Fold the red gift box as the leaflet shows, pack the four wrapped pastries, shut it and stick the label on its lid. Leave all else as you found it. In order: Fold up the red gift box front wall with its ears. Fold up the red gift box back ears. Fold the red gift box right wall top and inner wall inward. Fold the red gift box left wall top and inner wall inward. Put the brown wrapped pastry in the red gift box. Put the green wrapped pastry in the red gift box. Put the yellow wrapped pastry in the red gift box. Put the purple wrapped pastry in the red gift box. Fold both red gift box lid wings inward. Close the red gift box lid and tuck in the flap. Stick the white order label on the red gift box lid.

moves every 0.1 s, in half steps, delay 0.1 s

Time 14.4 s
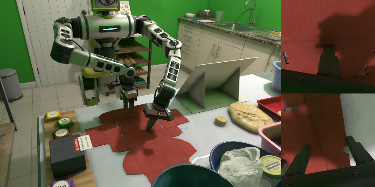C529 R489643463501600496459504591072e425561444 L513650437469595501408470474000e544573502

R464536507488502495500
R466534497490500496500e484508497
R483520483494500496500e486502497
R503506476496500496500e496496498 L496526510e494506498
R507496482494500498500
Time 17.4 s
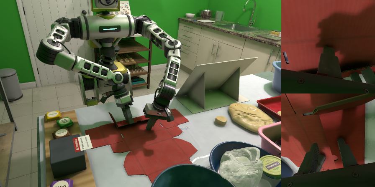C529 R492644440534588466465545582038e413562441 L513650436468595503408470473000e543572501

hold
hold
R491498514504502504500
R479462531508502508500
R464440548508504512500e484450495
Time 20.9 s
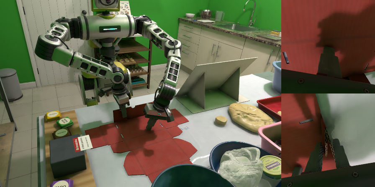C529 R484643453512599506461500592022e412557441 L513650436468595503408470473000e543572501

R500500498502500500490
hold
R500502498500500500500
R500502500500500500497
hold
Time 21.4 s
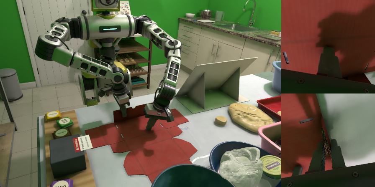C529 R484643453513599506461500592013e412557441 L513650436468595503408470473000e543572501

R498502500500500500496
R498502500502498500509
R498500502
R498500502502500502500
hold
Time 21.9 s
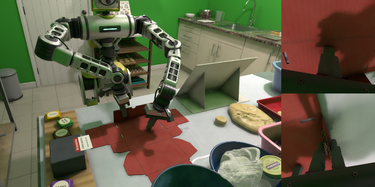C529 R484643453513599506460500592012e412557441 L513650436468595503408470473000e543572501

hold
hold
hold
R496498490502500500536
R489488484502500498540
R487462483502500498540
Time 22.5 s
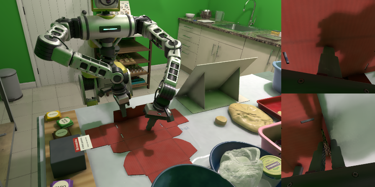C529 R483642452513599506460500592026e412557441 L513650436468595503408470473000e543572501

R491440484502496498519
R495438476500482500500
R496452462496464502500 L500514504
R498484446494446500500 L500496504
R499512436492432500504 L502476504502500500511
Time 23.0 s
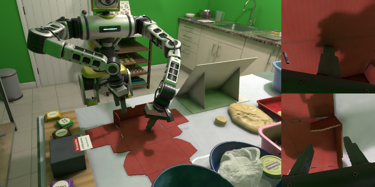C529 R481629445513599507443502582061e406551440 L513650437468595503408470473000e543572501

R499524434492426500500e518516499 L520460501500498496500
R501522434490426500500 L542456498500494490531
R499524434490426500500 L562472499497492484500
R499526432490426500504 L576490499497490482519
R501524432490426500500 L580496499497488480500
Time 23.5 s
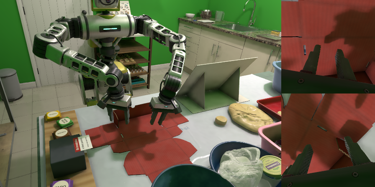C529 R481635425508600506402506521069e412557441 L526642437478598501407479468050e549564504

R501524434490426498500 L582496499497488480520
R499524432490426498500 L582496499497490480500
R499522436492432500500 L578496499497490482500
R500514462494458500500 L546498500500494488500
R502504488496484500500 L516500501
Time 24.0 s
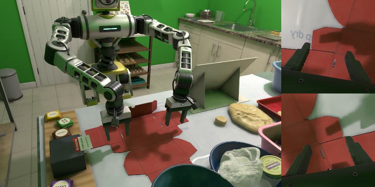C529 R481641409505600503407506464069e419563442 L545641437493600497408493460070e553562506

hold
R500500500
hold
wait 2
R500498502 L498502500
hold
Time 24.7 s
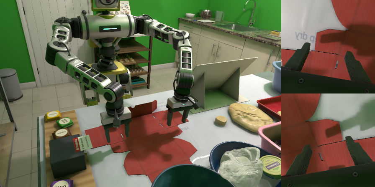C529 R481641409505600502408506460069e419563443 L545641437495600498408494460070e553562506

hold
hold
R504534494502496500500 L498532500498496500500
R505562488502492500500 L498560500498492500500
R506556492 L498554500
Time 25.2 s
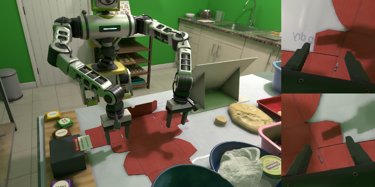C529 R482648408505600503410506458069e423568444 L545647437495600497410494458070e551566505

R506528498 L496526498500498500500
R510508504 L490508496
R514502507 L486504493
R512502505 L488502495
R508500504 L490500494
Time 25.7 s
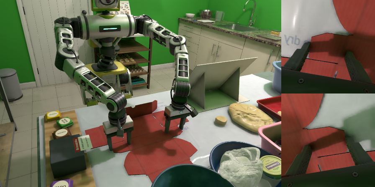C529 R483651408504600503410505458070e427570446 L544651436496600498410495456071e549568504

R508490506 L490490494
R510480506 L488480495
R512472505 L486472495
R514470507 L484470493
R516470509 L482470493
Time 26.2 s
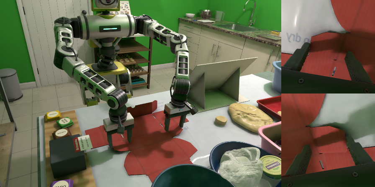C529 R484646408504600502410504458070e426567445 L543646436496600498410495456071e550565504

R516476509502500496500 L484476493
R500500502504500492500 L500500500496500508500
R484526495505500488500 L516526507495500512500
R482536493505500488500 L516536509495500512500
R490530494504500490500 L508530504494500510500
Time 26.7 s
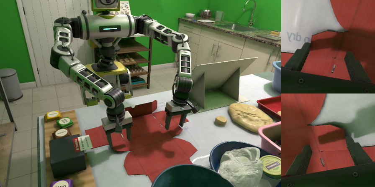C529 R483648407510599505410512458069e421569444 L544647437490599495410488457070e553566507

R504518502504500494500 L496518498496500506500
R514504507504500496500 L488504493498500504500
R512496505502500494500 L486496493496500506500
R508492504504500492500 L492490496494500510497
R510480506505498488500 L490480496495500512500
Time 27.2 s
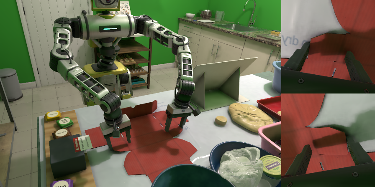C529 R484649408515599507411517458070e421571444 L543649436485599492411483457071e553568507

R512470505505500486494 L488472495495500512494
R516464507505500488500 L482466493495502512500
R525464513506498490495 L474464489495502512495
R531468517506498492500 L467466485496500510500
R533472517504500494494 L467470485496500506495e500482494
